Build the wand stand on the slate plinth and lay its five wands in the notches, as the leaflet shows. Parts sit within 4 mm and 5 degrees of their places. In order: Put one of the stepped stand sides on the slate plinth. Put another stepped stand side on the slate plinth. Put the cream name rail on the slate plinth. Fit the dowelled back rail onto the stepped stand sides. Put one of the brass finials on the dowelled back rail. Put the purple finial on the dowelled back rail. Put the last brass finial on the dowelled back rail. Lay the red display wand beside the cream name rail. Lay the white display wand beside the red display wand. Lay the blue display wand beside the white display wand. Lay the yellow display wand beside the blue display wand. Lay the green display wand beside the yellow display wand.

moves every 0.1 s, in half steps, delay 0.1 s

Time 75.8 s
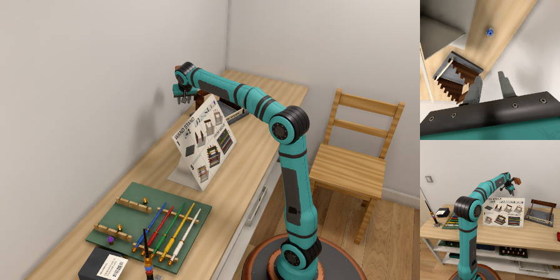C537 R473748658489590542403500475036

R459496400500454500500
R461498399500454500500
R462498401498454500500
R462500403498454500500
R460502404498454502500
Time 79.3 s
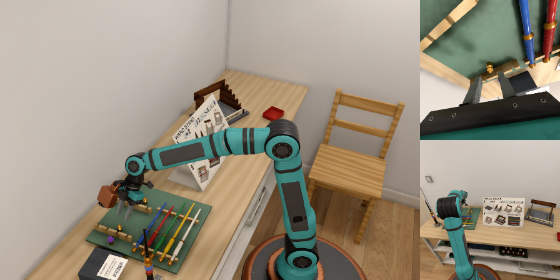C537 R420791510469588464576501435036

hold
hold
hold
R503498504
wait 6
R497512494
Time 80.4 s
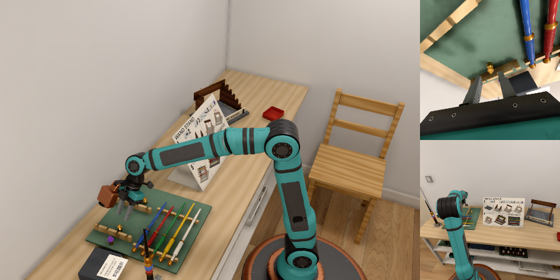C537 R420791510469588464576500435036

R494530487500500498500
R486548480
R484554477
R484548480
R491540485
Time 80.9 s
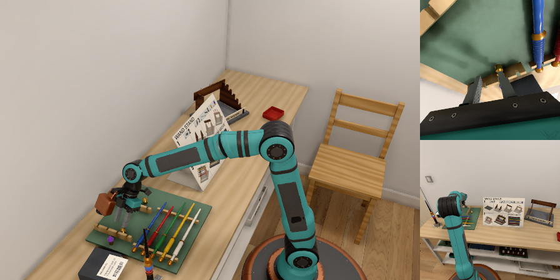C537 R417799507470588464576500435036

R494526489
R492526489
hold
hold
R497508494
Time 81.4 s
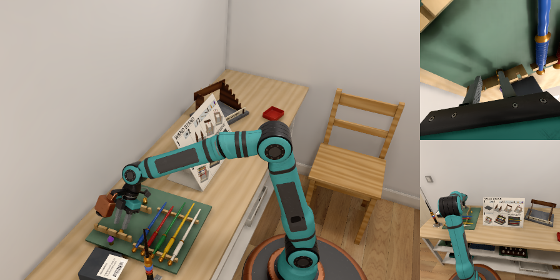C537 R417800507471588462577498436036

R504494501
R512470510
R519446517
R524434522
R525436524500502502500
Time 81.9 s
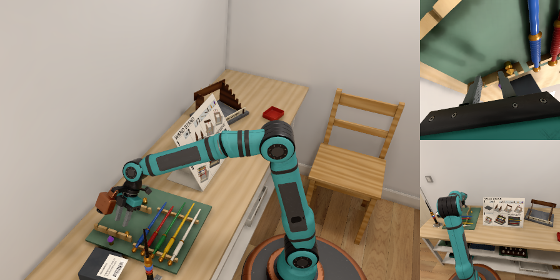C537 R418795508470588463576499436036

R520450521
R515462516
hold
R505490503
hold
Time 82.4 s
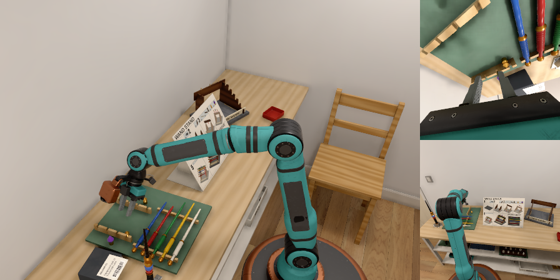C537 R422786512469588464576500435036

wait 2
R508496497500494500500
R512498490502488500500
R518498485502480500500
R521498482502474500500
R523498482502470498500
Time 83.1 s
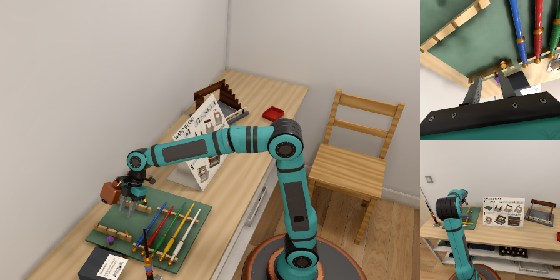C537 R423786510472588463580500440036

R525498481504468497500
R523502480504470497500
R519506480504474499497
R509514484502484500500
R504518489
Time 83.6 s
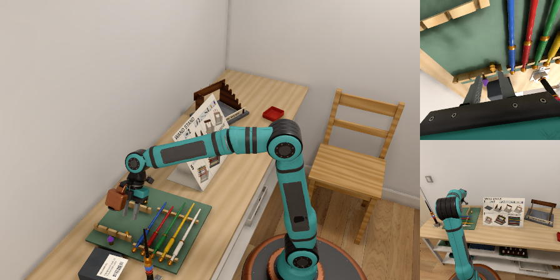C537 R428787506482590460591500460033

R501514494
hold
hold
hold
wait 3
R499514492
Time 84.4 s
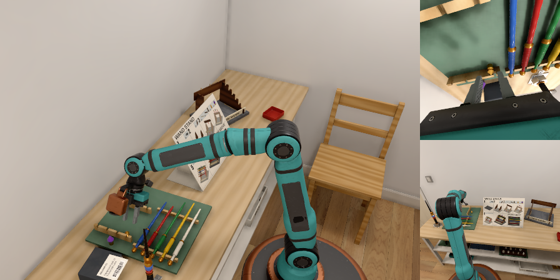C537 R428790504483590459593500462033

R495532485
R494550477
R491554475
R494548477
R495538483
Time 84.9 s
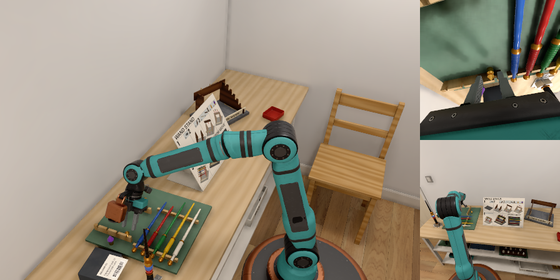C537 R427798500484590460593500462033

R498520490
hold
hold
hold
R502496500500500500467
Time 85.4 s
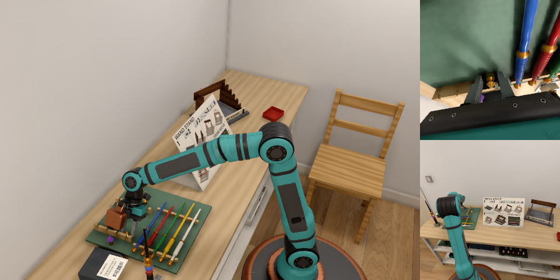C537 R426803498483590459593500462033

hold
hold
hold
R502494502
R502480502
R502464502
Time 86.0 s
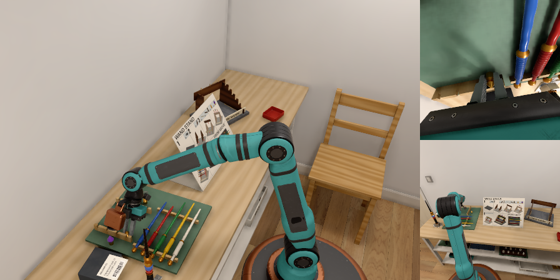C537 R425803498484590460593500462017

R502448502
R502440500
R502446500
R502458500
R502478502
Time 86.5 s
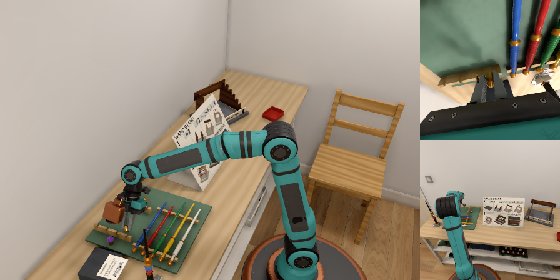C537 R425793498483590460593500462017

R502490502
hold
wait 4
R503478504
R504458509500502500500
R509438527500506500500
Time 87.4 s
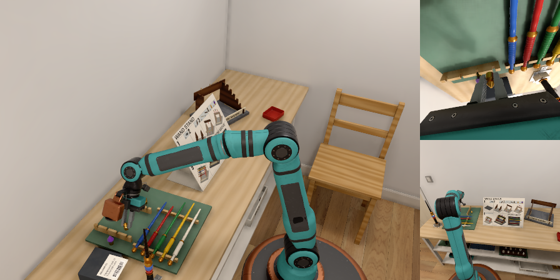C537 R425790498484590460593500462017

R515430548500512500500
R519424574500518500500
R523418591500520500500
R522418602500522500500
R523420606500524500500
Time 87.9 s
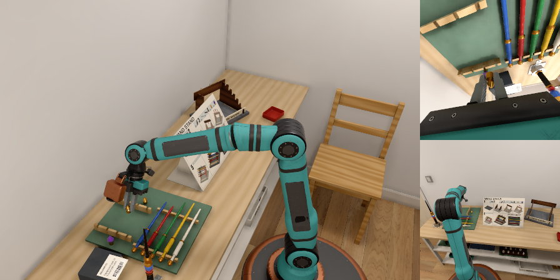C537 R428775510480590461589500453017

R522426610502528500500
R523430614502528500500
R523438618502530500500
R524444620502530500500
R526454623502532500500
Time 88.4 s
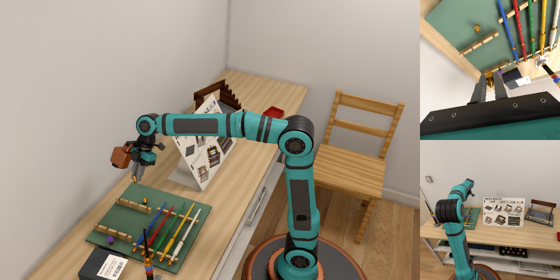C537 R433759535473590466577500436017

R529460625502534500500
R533468626502534500500
R535476628502536500500
R539482627502536498500
R542488629502538498500
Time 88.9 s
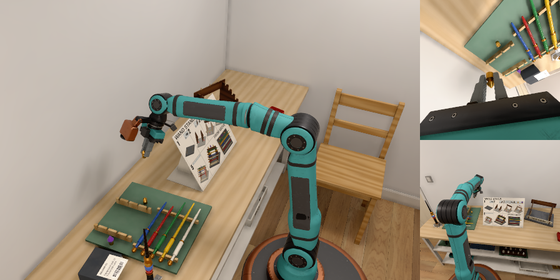C537 R439751563465590475558500419017

R544492628502538498500
R546494628502538500500
R547496628502538500500
R547498626502540500500
R549500625502540498500
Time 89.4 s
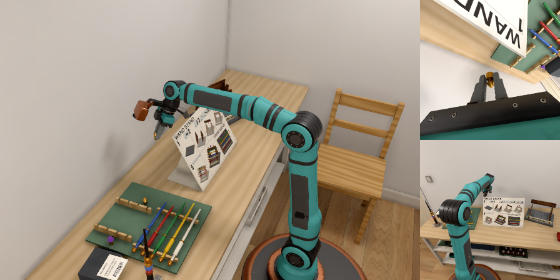C537 R449749592460591486532499405017

R551500625502540498500
R551500627502540498500
R553500625502540500500
R553502625502540500500
R553502625502540500500
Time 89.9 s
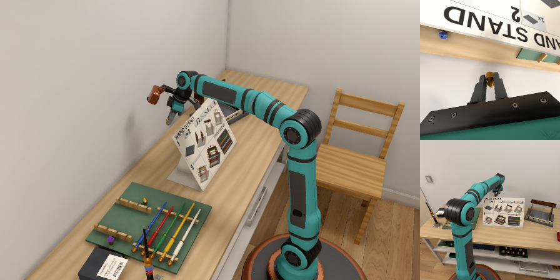C537 R460749621459591498501499400017

R553502625502540500500
R555502622502540500500
R557500622502540500500
R557502622502540500500
R557500624502540500500
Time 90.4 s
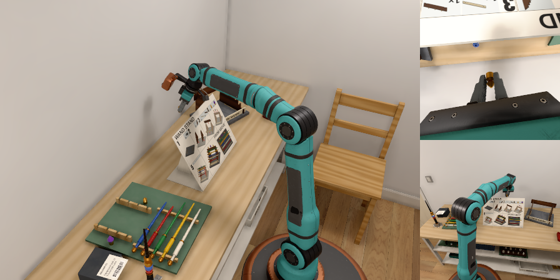C537 R472750649460591511470499405017

R555502622502538500500
R557502622502538500500
R557502622502538502500
R557500622504536501500
R557500622504536501500
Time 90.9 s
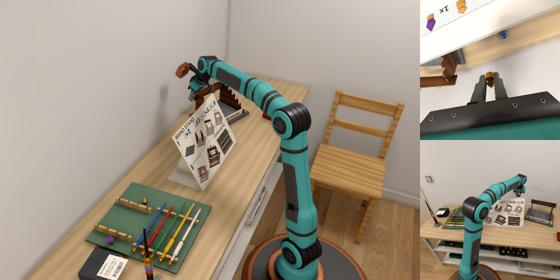C537 R485750677465591522443498418017

R558502620502534500500
R559502622502534500500
R558502620502532500500
R556502620502532500500
R558502620502530500500
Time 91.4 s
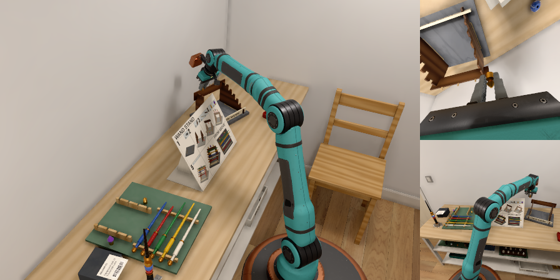C537 R498751705472591532423499436017

R558502620502528500500
R560502619504526499500
R560502617504526499500
R558504616502524500500
R554508608502522500500
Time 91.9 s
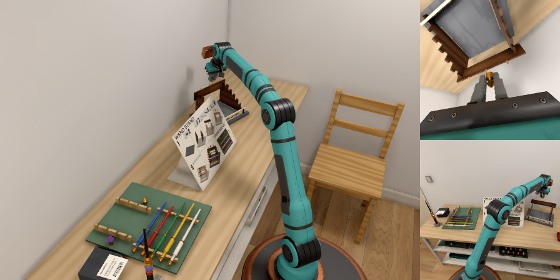C537 R511752732480590538411499454017

R547516593502518500500
R537520571502514500500
R524524540
R509526517
R502518500
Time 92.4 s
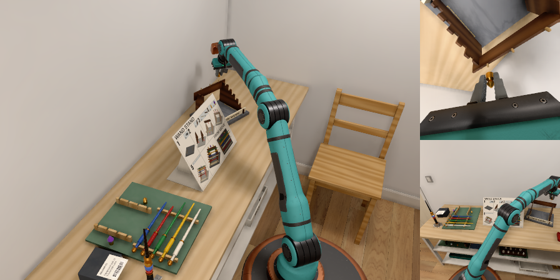C537 R521757752485590541406499466017

hold
hold
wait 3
R499496494
hold
hold
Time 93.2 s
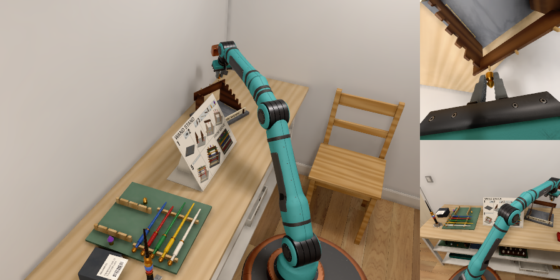C537 R521759753485590541406500466017

hold
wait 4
R501502496
R501510496
R501516496
R502516498
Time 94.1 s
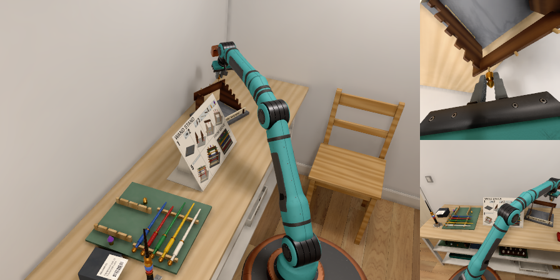C537 R521761752485590541406500466017

R502516498
R502518498
R501512496
R501504496
hold
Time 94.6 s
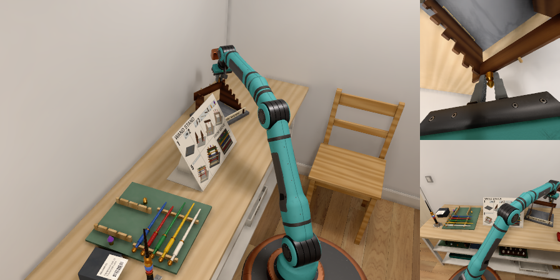C537 R521765752485590541406500466017

hold
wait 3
R502498498500500502517
hold
hold
hold
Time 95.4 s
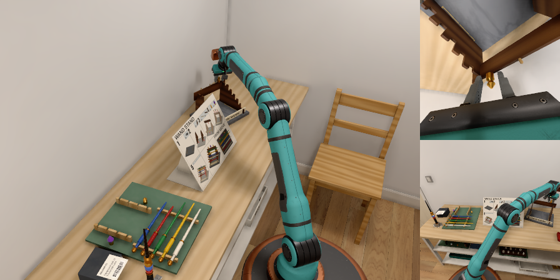C537 R521766752484590541406499466034

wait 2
R502480489
R504462479
R501442461500498500500
R492438443500494500500
R467448419500490500500
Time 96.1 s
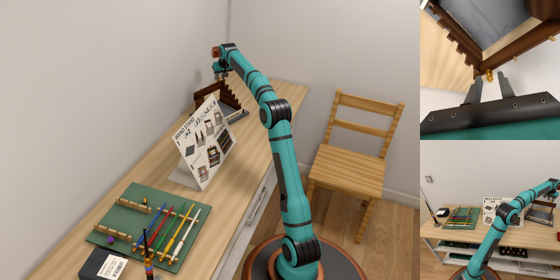C537 R521759748484590541406499466034

R447462398502484500508
R433474386502480500500
R432480382500478500500
R430482383498476500500
R430484383498474500500
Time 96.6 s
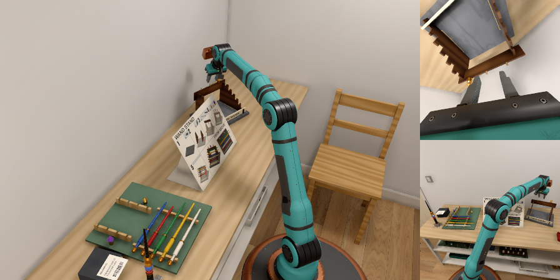C537 R509752725479590539412500453042

R432484380498472500500
R433484378500472500500
R435484378500470500500
R437484377500470500500
R437484377498468500500
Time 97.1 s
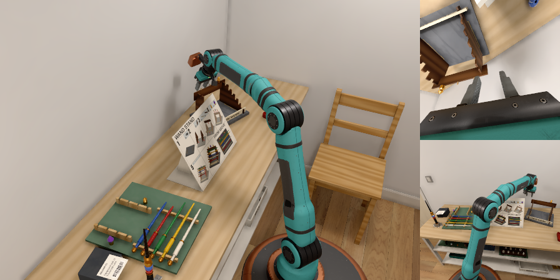C537 R493750698472590534424500435042

R439484375498468500500
R441484375498466500500
R440486373498466500500
R442484372498466500500
R444486372498466500500
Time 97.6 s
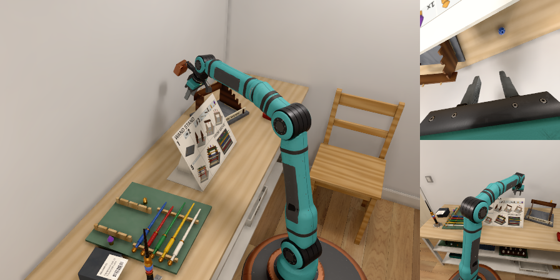C537 R479747671464590525443500418042

R446488372498464500500
R448490371500462500500
R448492369500462500500
R450492369500462500500
R450494369498464500500
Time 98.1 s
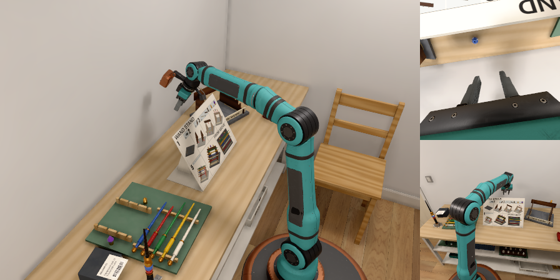C537 R467745642459590514468501405042

R452496368498462500500
R454498368498462500500
R454500368498462500500
R454504368498462502500
R454506368498462502500
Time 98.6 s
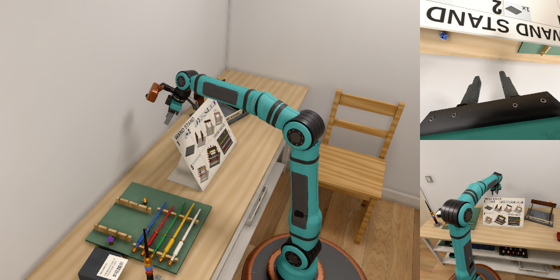C537 R456745612457590502497500400042

R456510368498462502500
R458514369498464502500
R458516369498464502500
R458520369498464502500
R456522370498464502500
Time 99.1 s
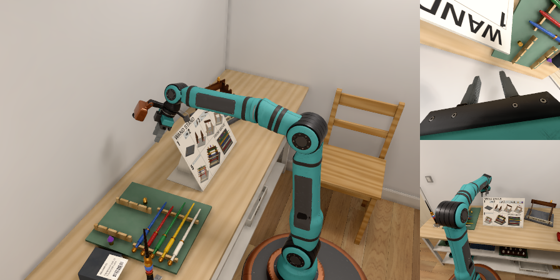C537 R446749583457590489526500403042

R456526372498464502500
R459530373498466502500
R459532373496466503500
R459534373496468503500
R457538376496468503500
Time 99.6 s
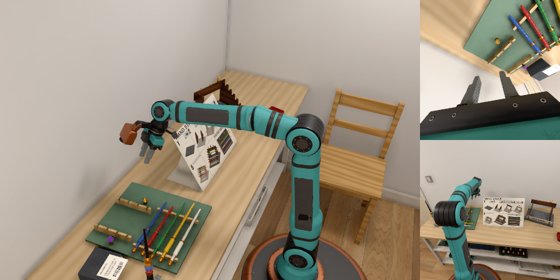C537 R437755554461589477551500414042

R458542378498470502500
R458546380498470502500
R458550382498472502500
R459552384496472501500
R459556385496474501500
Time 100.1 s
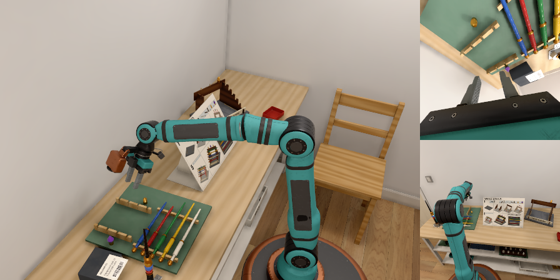C537 R427766527466588468569501428042

R457560388496476501500
R458562392498478502500
R459562398498480502500
R464560415498482500500
R469556432498486500500
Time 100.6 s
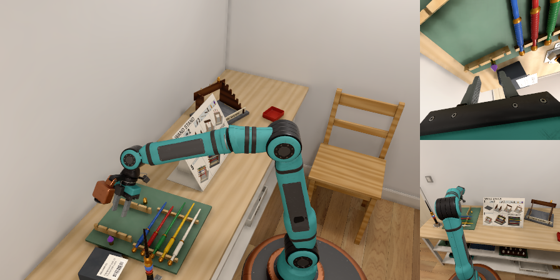C537 R417780502472588462581501442042

R480544457
R489532474
R496516489
R499508496
hold
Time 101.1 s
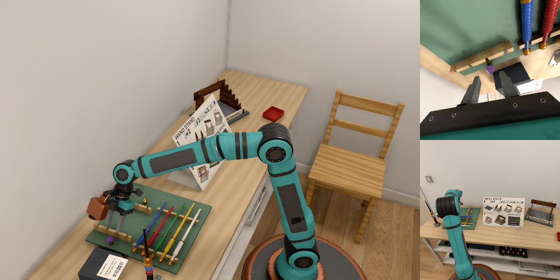C537 R413789494474588460584500445042

hold
R502496502
hold
hold
R503496504
R503496506
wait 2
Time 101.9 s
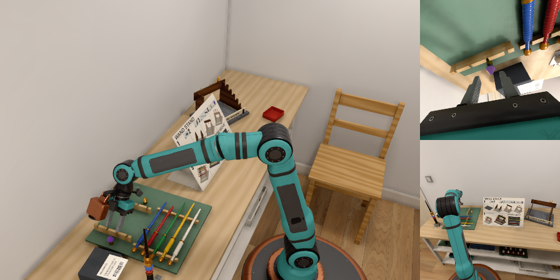C537 R413789494474588460584500445042

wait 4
R498516490500502500500
R494536481500504500500
R489556472500504500500
R484560470
R485552474
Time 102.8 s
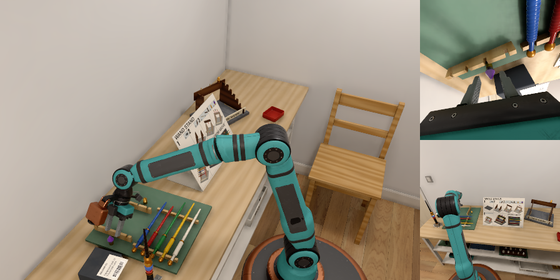C537 R412795492473588460583500444042

R489542482
R494522489
R499506496
R502498500
hold
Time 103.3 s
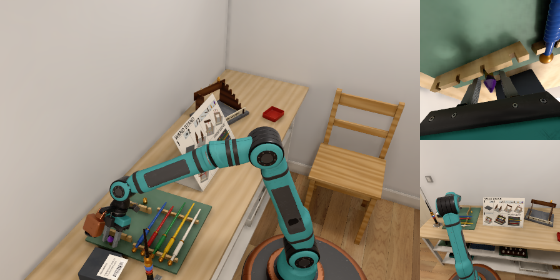C537 R409804487473588460583500444042

hold
R502496500500500500460
R502496500500500500460
R502496500500500500467
hold
R502494502
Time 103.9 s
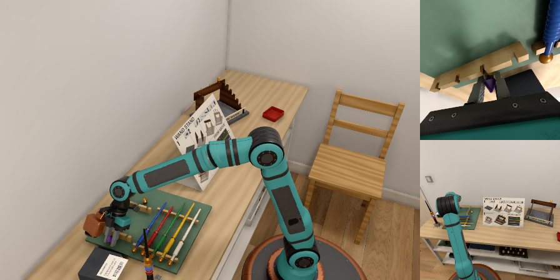C537 R410804487473588460583500444024

R502480502
R502464502
R502448500
R502442500
R502446500
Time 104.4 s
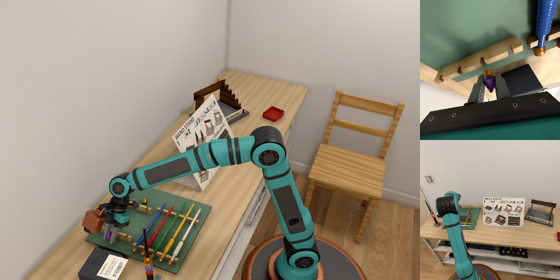C537 R410798487473588460583500444024

R502458502
R502476502
hold
hold
hold
